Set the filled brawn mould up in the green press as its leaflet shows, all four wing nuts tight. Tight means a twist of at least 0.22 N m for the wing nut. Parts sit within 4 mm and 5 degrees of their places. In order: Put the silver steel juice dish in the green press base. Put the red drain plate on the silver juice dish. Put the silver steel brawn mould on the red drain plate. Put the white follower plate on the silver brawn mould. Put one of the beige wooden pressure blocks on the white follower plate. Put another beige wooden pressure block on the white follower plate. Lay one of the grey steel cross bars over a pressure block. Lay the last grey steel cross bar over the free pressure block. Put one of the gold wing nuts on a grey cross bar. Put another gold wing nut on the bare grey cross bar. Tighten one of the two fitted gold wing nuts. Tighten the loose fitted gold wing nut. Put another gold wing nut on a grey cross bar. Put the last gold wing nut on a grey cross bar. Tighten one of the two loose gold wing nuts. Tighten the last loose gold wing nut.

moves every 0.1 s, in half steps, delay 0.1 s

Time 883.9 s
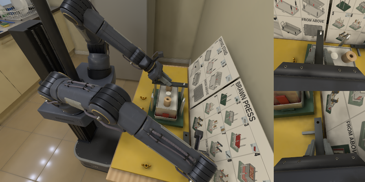C544 R548659317513581557598500478025e478575315 L539628394575564483478500402026e440535401

hold
L499500502500500500500
hold
L493490504
L481476506e479484517
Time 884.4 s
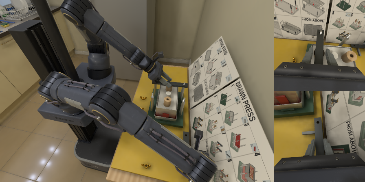C544 R548659317513581557598500478025e478575315 L539629394575564483478500403040e440536401

L461470509501500506500e467468536
L440474514503500514500e465452563
L423486520504500518494
L409500523505500519500
L410518521505500521500
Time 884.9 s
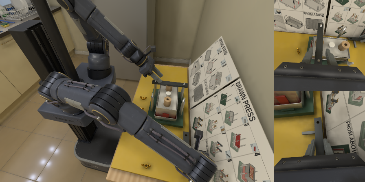C544 R548659317513581557598500478025e478575315 L525623398568571484478500403040e431526414

L417538515505500521500
L430558508505500521500
L439576504505498523500
L452586499505498523500
L466586494503500522500
